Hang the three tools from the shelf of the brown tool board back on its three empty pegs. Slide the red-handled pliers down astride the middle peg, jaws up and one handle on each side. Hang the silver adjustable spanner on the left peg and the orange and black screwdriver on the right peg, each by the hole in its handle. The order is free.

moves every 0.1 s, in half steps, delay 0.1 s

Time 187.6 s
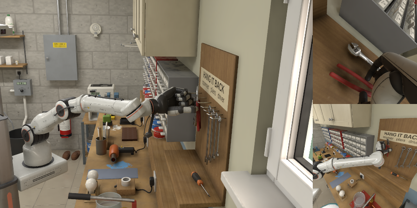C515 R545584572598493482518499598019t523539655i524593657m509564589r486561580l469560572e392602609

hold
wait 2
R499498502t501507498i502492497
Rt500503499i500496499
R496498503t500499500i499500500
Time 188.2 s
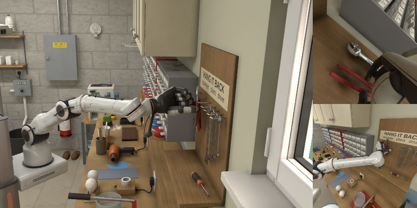C515 R545584572598493482518499598019t523539655i525593657m509564589r486561580l469560572e392603609

Ri500501500
Rt500498500i500502500
Rt500498500i500503500
Rt499496500i499504500
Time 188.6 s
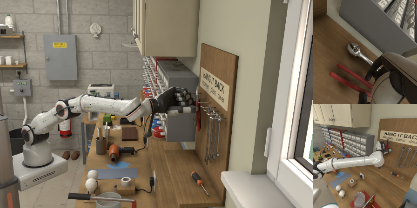C515 R545584572598493482518499598022t523537655i524595657m509564589r486561580l469560572e392602609

Rt499496500i499506500m500498507r500497504l501497504
Rt500497500m500497510r500496506l500498504
Ri500502500m500498512r500499507l501497508
Rm500500509r500499504l501499504
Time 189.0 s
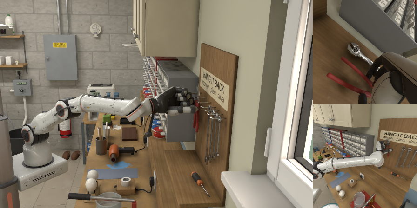C515 R545584572598494482518499598027t523533655i523601657m509562597r486558584l469557576e392602609

Ri500500499m500501506r500500503l501500502
Rm500500504r500500503l501500502
R496498503m500500502r500500503
Rr500500503l500500502
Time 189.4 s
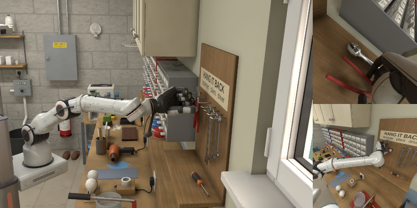C515 R545584572598494482518499598028t523532655i523601656m509562605r486558589l470556580e392602609

R494498503r500500503l500500503
R491498504r500500503
R484498510
R475498514r500499502l501499501
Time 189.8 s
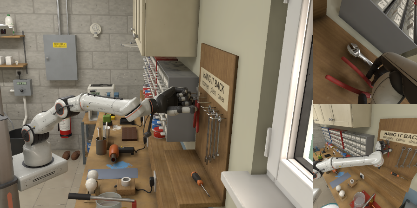C515 R544584572598493482518499598028t523532655i523601656m509562605r486558593l469556584e391601609

R456496515
R438498515
R424498517
R416498519
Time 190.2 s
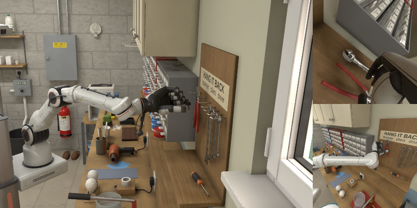C515 R533584575598493481519499598028t523532655i523601656m509562605r486557594l470555584e382589614

R439498513
R474500507
R499502502
hold
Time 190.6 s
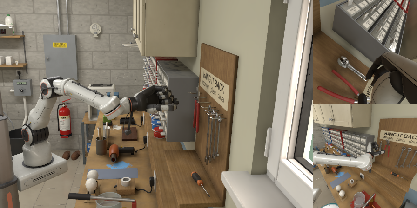C515 R523584577598493481519499598028t523532655i523601656m509562605r486557594l470555584e372579619

hold
hold
Ri500500501
Rt501495507i499507510
Rt500481519i497523520
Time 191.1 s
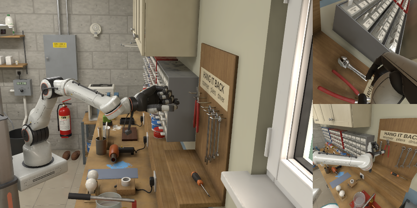C515 R523584577598493482518499598028t523532655i523601656m509562605r486557594l470555584e372579619

Rt501469522i498538519
Rt499461513i500533510
Rt499472503i501523500
Rt498485498
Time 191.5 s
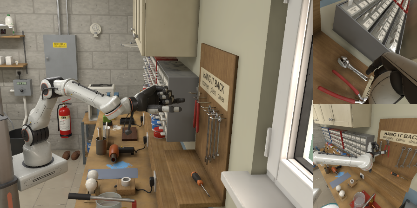C515 R523584577598494482518499598078t524501678i521639678m509562605r486557594l470555584e372579619

Rt498494498
Rt499497499
R494510499t499505501i500496501
R482546486497502501500t500512501i500491502
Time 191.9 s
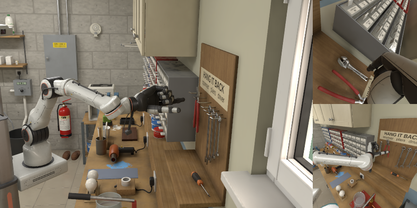C515 R523584577598494482518499598099t521485675i521649676m509562605r486557594l470555584e372579619

R473578475497504501500t500515501i500489502
R472588472497510501500t500512500i500488501
R479582471501516503500t500511500i500488500
R494562472506524505500t500512500i500490500
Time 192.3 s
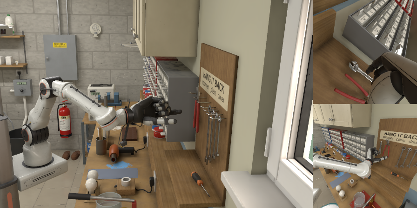C515 R519599572597494478522501597078t522500677i521636679m509562605r486557594l470555584e370579618

R507546470510530507500t500512500i500490500
R514530473509534509500t500511500i500489500
R517520475511534510500t500510500i500490500
R516512479511534510500t500509500i500490500
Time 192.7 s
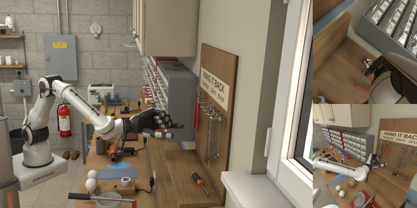C515 R520611564591500458542497591057t521514677i521622678m509562605r486557594l470555584e369577621

R513514480511532510500t500509500i500489500
R510512480512532511500t500509500i500488500
R508508484512532511500t500509500i500487500
R505508487512532511500t500509500i500493500
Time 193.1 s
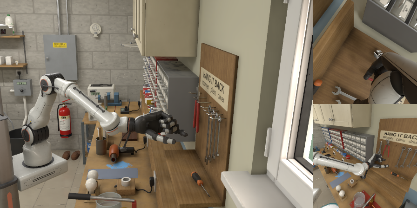C515 R522615557578511438563493577039t521525677i521608678m509562605r486557594l470555584e369576625

R501510489514532512500t500508500i500493500
R499512493514530512500t500503500
R498512495515530515500i500496499
R496514498515528515500t500501500
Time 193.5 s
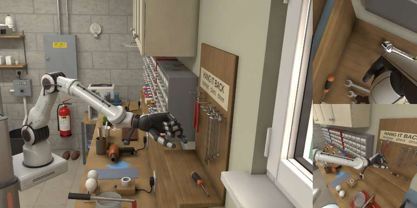C515 R522619553560524423580492560025t521534677i522599679m509562605r486557594l470555584e370575629

R496516503516526513500
R498520504519526515500
R505520503519526515500
R517524498519524515500
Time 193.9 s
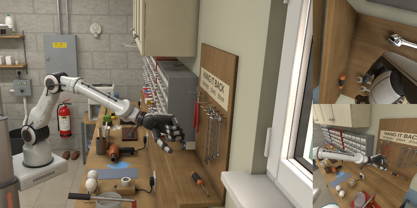C515 R521625552539541418591496541023t521535677i522597678m509562605r486557594l470555584e374576631

R532532490522520514500
R551536470519512507500
R561534457513506500500
R549528462
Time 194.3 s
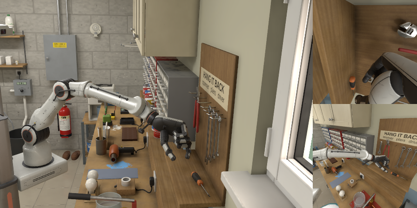C515 R527633549523557421596500527023t521535677i522597678m509562605r486557594l470555584e386586627

R529518479
R516510490
R510506494
R504502497
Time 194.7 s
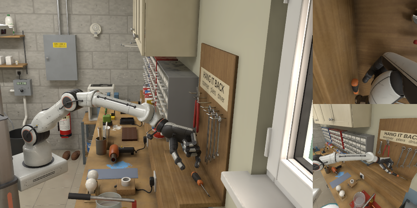C515 R535639543522559422597499526023t521535677i522597678m509562605r486557594l470555584e395596623

hold
hold
hold
R505500498500498500500t500501500i500502501
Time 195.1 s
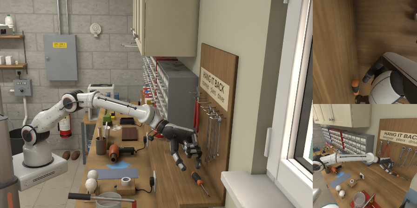C515 R536640543523558422596498526023t521535677i522597678m509562605r486557594l470555584e395597622

R511504497501494498500t500505499i500498500m500500499r500500499
R513508498501494498500t500501500i500499500m500500501r499500500
R511504497501496498500t500504499i500496499m499500500r500500499
R509508500t500499500i499499500m500500501r500500501
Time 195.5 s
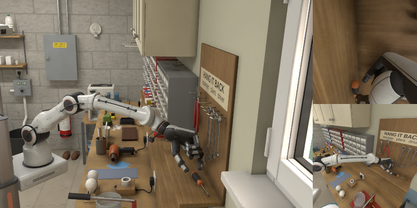C515 R538641542525559423596497529020t522538676i522597678m509562605r486557594l470555584e397600621

R505510498500498500500i499500500
hold
hold
hold
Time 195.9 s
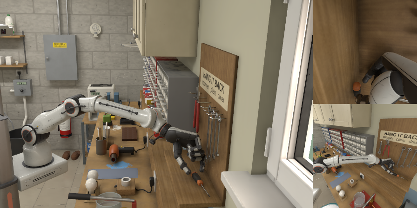C515 R540643541526559424595498530020t522538676i521597678m509562605r486557594l470555584e398602620

hold
R499500502
R499504502
R497508501
R498508499
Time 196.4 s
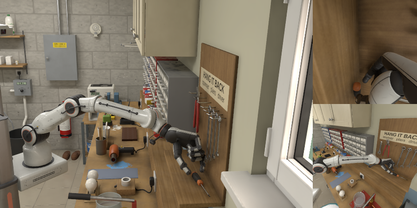C515 R540643541526559424595497531021t521537676i521597678m509562605r486557594l470555584e398602620

R498508499
R498508499
R497508501
R497508501
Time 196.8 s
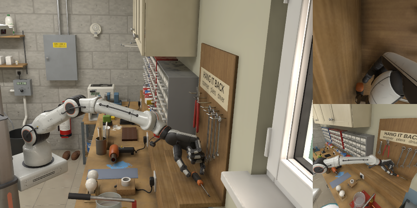C515 R540646541526559424595497531021t521537676i521597678m509562605r486557594l470555584e398603620

hold
R497500501
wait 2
R497500501
Rt500503499i500497499m500500499r500500498
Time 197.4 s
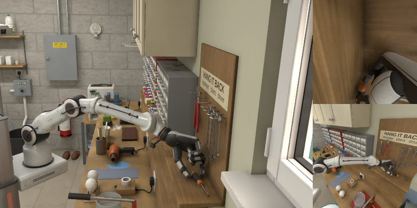C515 R540647541526559424595497531021t521537676i521597678m509562605r486557594l470555584e398603620

Rt500501500i500498500m499500500r500500499
Rt500504500i500496500
Rt500502501m500500501
Rt500503500i500496500
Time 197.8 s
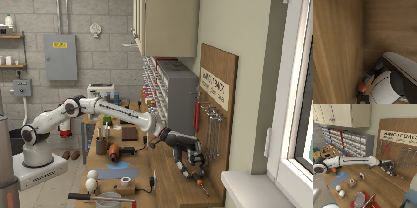C515 R540648541526559424595497531018t522539676i522595678m509561605r486557593l470555584e398603620

Rt500503500i500496500
Rt500504500i500496500
Ri500496500
Rt499503500i500496500
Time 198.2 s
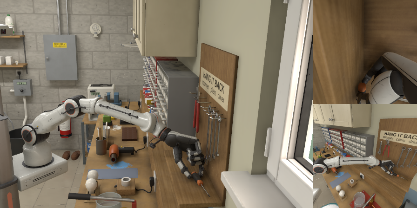C515 R540648541526559424595497531012t522543676i522591678m509561605r486557593l470555584e398603620

Rt499504500i500496500
Rt499500500i500499500
Rt500504499i500496499m500500499r500500499l500500499
Rt501505498i501494498m500499495r500500496l500500496
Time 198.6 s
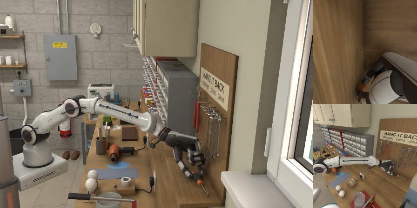C515 R540648541526559424595497531008t521545677i522588678m509561606r486557593l470555584e398603620

Rt501506498l501501496
Rt501507498i501494498m500500495r500500496l501501496
Rm500500495r500500496l501501496
Ri501494499r500500496
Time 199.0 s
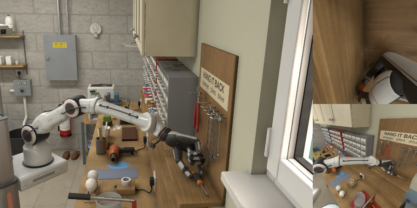C515 R540648541526559424595497531006t522546676i522586678m509561601r486557589l470556580e398603620

Rt501507499m500500496r500501496l500501497
Rm500500496r500501496l500501497
Rt501508498i501493498m500500496r500501496l500501497
R495496504507504499500t501509498i501492498m500500496r499501496l500501497
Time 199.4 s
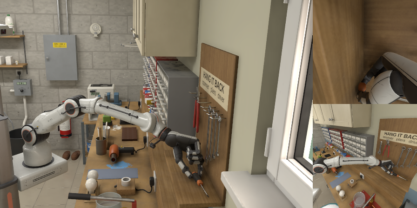C515 R540647541526559424595497531006t522546676i523586678m509561596r486557584l470557576e398603620

R489492508516506499500i501491498m500501496
R484490510524508501500r499502498l500501498
R481486510531510500500t501509498i501491497m500502498l500501499
R483488511534512500500t501510497i501491497m500502498r500502499
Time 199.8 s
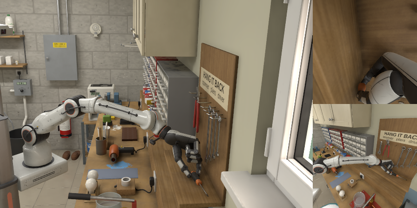C515 R538647542523567429596494526005t522548676i523585678m510562591r486558581l469558573e398603619

R483490511535512498500t501511497i501490497r500502499
R483492511536510496500t501512497i501490497
R484490510536510496500t501513496i501488496
R485490508534510495500t502513496
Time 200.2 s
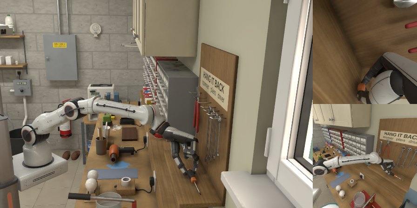C515 R535646546519583448598487516005t522548676i522585678m510564589r486561580l469559572e398605616

R485492508535510493500
R486492509534510491500i502488496
R488490505533510488500
R493490505534510486500
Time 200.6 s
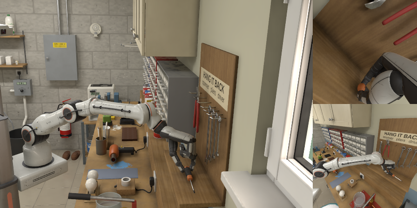C515 R532645548521593469598479504005t521548676i522584678m510564589r486561580l469559572e398607612

R496490503534510486500
R501488503532510487500t502512497i501490497
R504486505532510485500t503513496i502488496
R505484503533510483500t503509498i501493498
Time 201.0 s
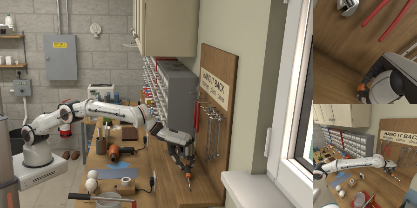C515 R533643550529595491595470491005t521548676i522584678m510564589r486561580l469559572e396608609

R505484503532508483500t503511497i501491497
R505484503530510482500t503509498i501493498
R505482503528512481500t502508498i501494498
R500478504525514477500t502506498i501495499
